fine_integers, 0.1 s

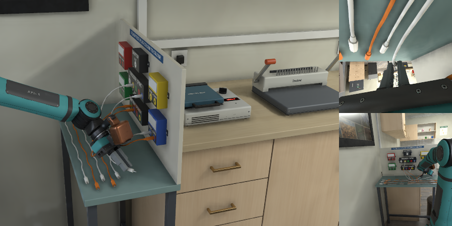R 470 -338 45, 11 -76 -64, 99 14 0, 11. Base. Camera -421 -1255 797, 71 58 -40, 65 -76 3
46985,-33821,4530,15600,18042,-7295,1071,0,0,0

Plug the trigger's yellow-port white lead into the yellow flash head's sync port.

45876,-32606,9888,14520,18731,-6790,122,-14,7,-1
